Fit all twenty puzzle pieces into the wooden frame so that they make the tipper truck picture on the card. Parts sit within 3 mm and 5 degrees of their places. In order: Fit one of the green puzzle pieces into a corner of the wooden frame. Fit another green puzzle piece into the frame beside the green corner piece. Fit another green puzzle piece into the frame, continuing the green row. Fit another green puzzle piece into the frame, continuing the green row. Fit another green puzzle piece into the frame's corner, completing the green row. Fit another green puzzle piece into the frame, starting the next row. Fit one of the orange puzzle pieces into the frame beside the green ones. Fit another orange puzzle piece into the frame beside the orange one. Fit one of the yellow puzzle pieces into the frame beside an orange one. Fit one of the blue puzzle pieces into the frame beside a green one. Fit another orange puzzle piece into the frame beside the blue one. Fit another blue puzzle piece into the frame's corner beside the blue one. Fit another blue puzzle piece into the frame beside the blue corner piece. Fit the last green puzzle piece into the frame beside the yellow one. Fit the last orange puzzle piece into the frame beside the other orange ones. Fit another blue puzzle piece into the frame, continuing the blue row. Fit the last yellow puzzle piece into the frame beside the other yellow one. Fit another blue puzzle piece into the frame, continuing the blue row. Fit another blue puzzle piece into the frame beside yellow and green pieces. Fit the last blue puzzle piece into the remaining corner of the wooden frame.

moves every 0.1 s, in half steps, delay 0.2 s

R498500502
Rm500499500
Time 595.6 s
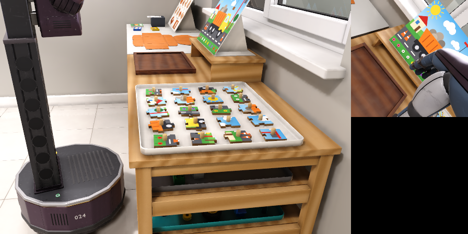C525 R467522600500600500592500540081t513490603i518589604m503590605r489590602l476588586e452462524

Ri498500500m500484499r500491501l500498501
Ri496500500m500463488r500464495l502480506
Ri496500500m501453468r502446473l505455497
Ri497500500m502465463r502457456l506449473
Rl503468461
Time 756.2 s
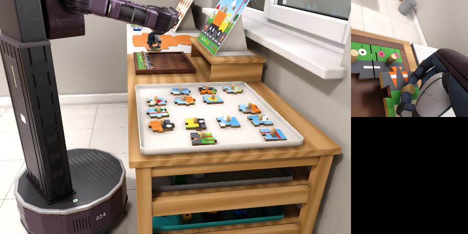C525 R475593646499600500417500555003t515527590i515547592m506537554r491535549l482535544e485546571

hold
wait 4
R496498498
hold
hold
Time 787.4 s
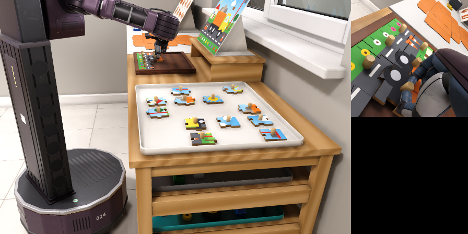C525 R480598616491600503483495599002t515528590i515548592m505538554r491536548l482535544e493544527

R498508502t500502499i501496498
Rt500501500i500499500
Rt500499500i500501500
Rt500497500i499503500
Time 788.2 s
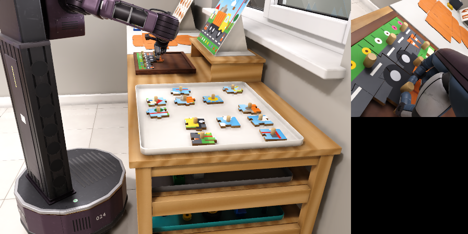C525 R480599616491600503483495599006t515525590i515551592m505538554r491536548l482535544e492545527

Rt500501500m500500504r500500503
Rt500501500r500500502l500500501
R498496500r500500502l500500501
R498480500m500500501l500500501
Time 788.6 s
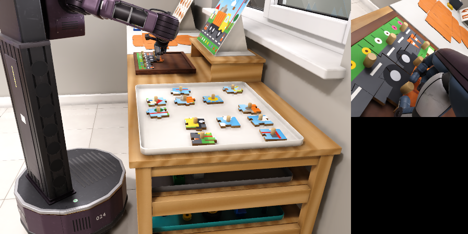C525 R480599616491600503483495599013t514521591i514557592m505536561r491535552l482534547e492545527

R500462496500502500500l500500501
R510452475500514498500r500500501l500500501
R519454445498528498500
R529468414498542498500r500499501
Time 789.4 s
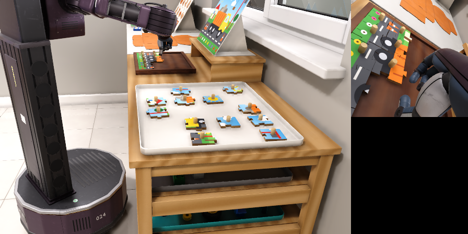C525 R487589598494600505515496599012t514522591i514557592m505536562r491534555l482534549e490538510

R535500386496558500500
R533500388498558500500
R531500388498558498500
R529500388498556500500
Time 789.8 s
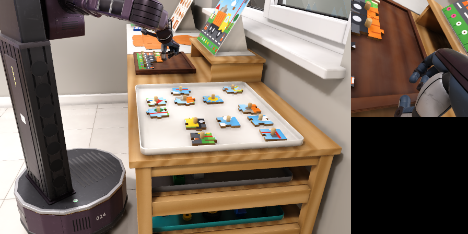C525 R495589575496600506553497585012t514522591i514557592m505536562r491534555l482533550e480529490

R529500388498556500500e439456448
R529500386496558500500
R527500387496558500500
R525500383496558500500
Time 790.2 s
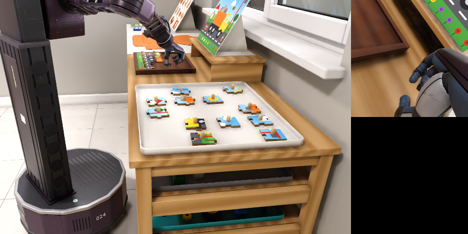C525 R502589552499600506581497558012t514522591i514557592m505536562r491534555l482533550e467518478

R525498383498558500500
R523498385498556500500
R523500385498558500500
R521500385496558502500
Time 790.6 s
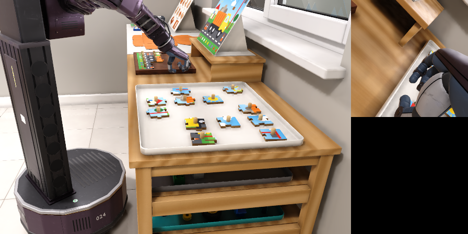C525 R507589528501600505598498521012t514522591i514557592m505536562r491534555l482533550e456512471

R519500385496558502500
R517500385498556502500
R517500383498558500500e475498490
R515498385498556500500
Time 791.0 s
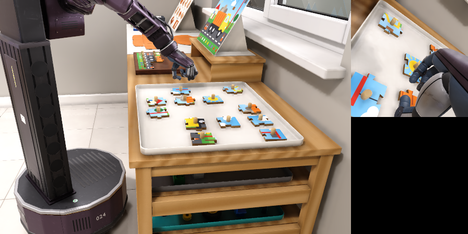C525 R512589504502600503598499481012t514522591i514557592m505536562r491534555l482533550e448508468

R513498387498556502500
R511498382498558502500
R511500386498556502500
R511502390498554502500
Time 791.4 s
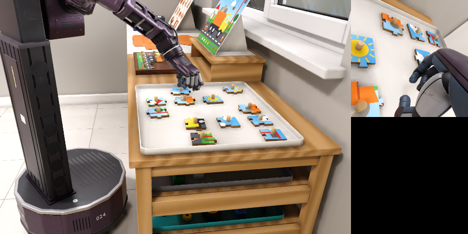C525 R515589480502600502583500444012t514522591i514557592m505536562r491534555l482533550e444507466

R508506396498550502500
R506514412498544502500
R504522430498534502500
R503526456498522502500
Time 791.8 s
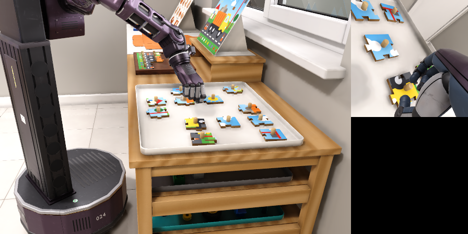C525 R517590458501600501557500418012t514522591i514557592m505536562r491534555l482533550e446508467

R502526474498514500500
R501516490498506500500
hold
hold
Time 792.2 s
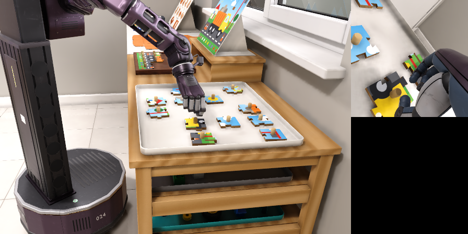C525 R517595449500600501544500410012t514522591i514557592m505536562r491534555l482533550e450511468

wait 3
R500500504
hold
R500500504
hold
hold
R502508504
R504518504t500501500i500499500
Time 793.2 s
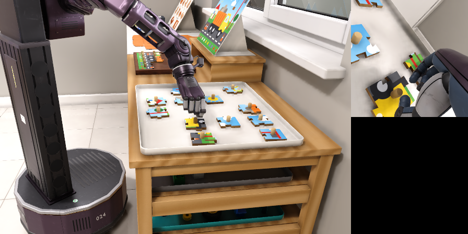C525 R517595449500600500544500410012t514522591i514557592m505536562r491534555l482533550e451512468

R504526504t500503499i500497499m500500499r500500499l501500499
R502528502t500504500i500495500m500501500r501500500l501500500
R500520502t500504500r500501500
R500512502i500496500m500500501
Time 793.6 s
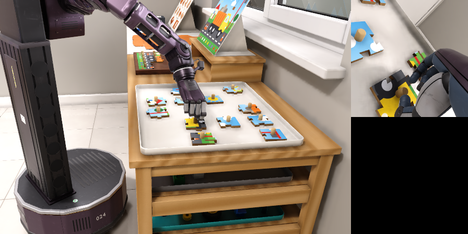C525 R518599449500600500544500410011t514523590i514556591m505536562r491533555l482533550e453513469

Ri500495500
Rt500502500i501495500
Rt500502500i501495500
Rt500499499i500499499
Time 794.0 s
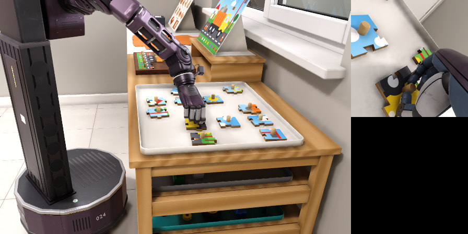C525 R518602449500600500544500410004t514527590i515551592m505537562r492534555l482533550e455514470

Rt500502498i500497498m500500498r500500499l500500499
R498488502m500500497r500500497l500500498
R498472502t501504498i501496498e486496493
R499452512500496500500t501504499m500500497l501500498e477486491
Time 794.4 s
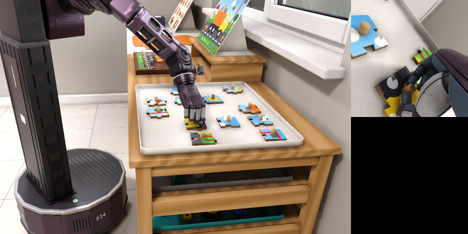C525 R518602449500600500544500410004t514526590i515549592m505536562r492534555l482533550e455514470

R498440532500490500500r500500498l501500498e471478490
R496444560500482500500m500500497r500500498e472476492
R494464590500470500500i500496499r500500498l500500498e478480495
R493482610500460500500m500500497r500500498l500500498e488490497
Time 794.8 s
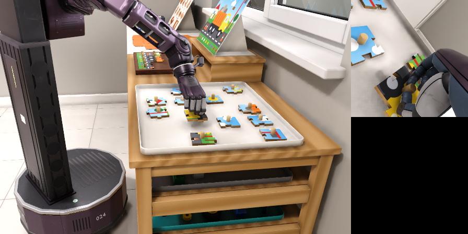C525 R518594452500600500547500412002t515528590i516548591m505537558r492534552l483533547e450511468

R491494620500454502500
R488498622500452502500
R487500617500450500500
R485500619502448500500i501496498m500501499r500501499l500501499
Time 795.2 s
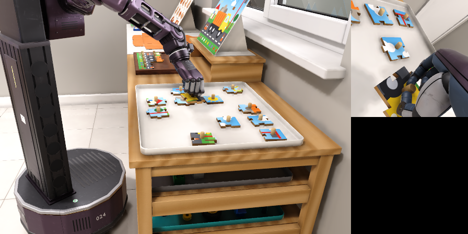C525 R516589472500600499567500426002t515527590i515548592m505537555r492534550l482533545e447508467

R483502619502446500500
R481502619502442502500
R481500615500440500500
R479500615500438500500
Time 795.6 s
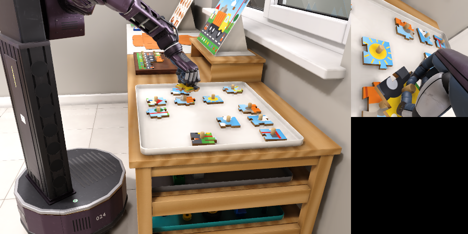C525 R513589495500600499589500455003t515527590i515548592m505537554r492535549l482534544e449509468

R477500615502438500500r500501499
R475500617502434502500
R475500613502434502500m500500501
R473500609500434500500
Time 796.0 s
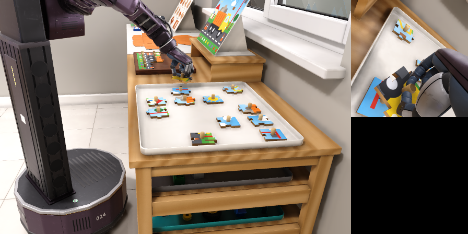C525 R509589519500600499600500496003t515527590i516548592m505538554r492535549l482534544e454510470

R473500605500434500500
R474500603502432500500
R472500598502432500500
R472500594502432500500
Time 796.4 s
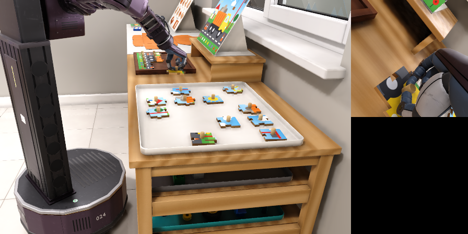C525 R504589540500600499591500541003t515527590i516548592m505538555r492536548l482534544e462514474

R470500592500434500500
R470500590500434500500m500500499
R470500588500434500500t500502499i500497498m500499500r500500501
R471498586500434500500m500500501l500500501
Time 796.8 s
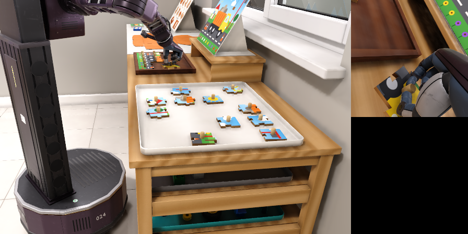C525 R498589560500600499562500578003t515527590i516548592m505538555r492536548l482534544e471520480

R469498584500432500500r500499502
R469500582502432500500t501502500m500500502l500500501e544538563
R469500580502432500500i500498499l500500501e544536573
R471500578500434500500
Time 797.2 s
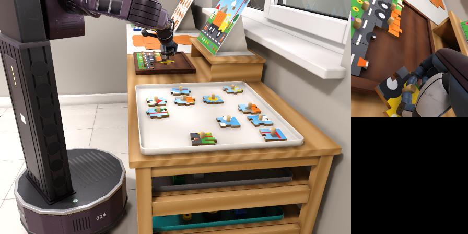C525 R492589577500600499520501598003t514527590i515548592m505537555r492535549l482534545e480530490

R469502572500438500500t501504499i501497499
R472504564500444500500i501496498
R475510555502452500500t501505498m500500499r500501499l500500499
R482518539500464500500t500505498i500495498
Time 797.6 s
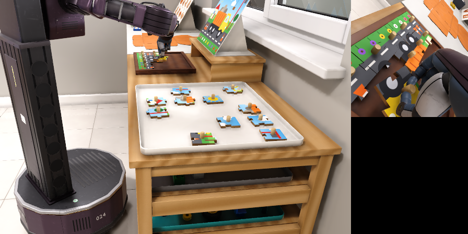C525 R486589592500600499475501597003t515527591i515548592m505537557r492535550l482534545e488537506

R487524523500476500500m500500498r499501498
R493520512500488498500i501495498
R496512506
hold
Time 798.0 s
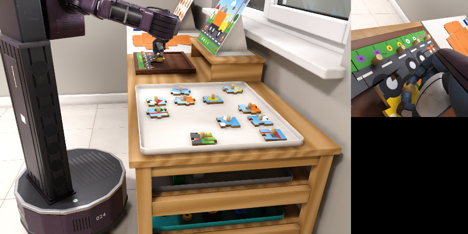C525 R482593601500600500450500586002t515527590i515548592m505537555r492536549l482534545e491542517

R498500500500500500500
R498498500
hold
hold
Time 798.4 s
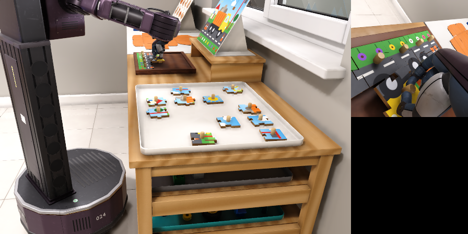C525 R482594602500600500448500585002t515527590i516548592m505537555r491536548l482534544e491543518

hold
R498498500
R498498498
hold
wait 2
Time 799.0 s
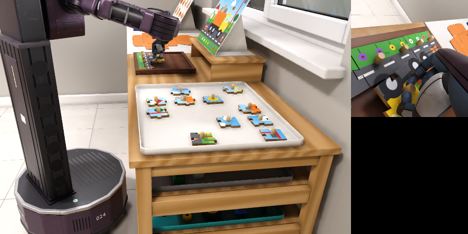C525 R482594601500600500448500585002t515527590i516548592m505537555r491536548l482534544e491543518

R496504502504510502500
R496508504508518502500
R498508502506516500500
R498508500
R498508500502502500500
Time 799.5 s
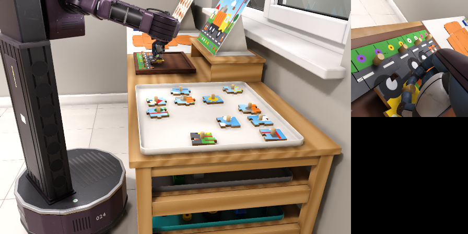C525 R482595602499600502453498588002t515527590i516548592m505537555r491536548l482534544e490544516

R498508502
R500508500500500500500
R498508500
R498506500
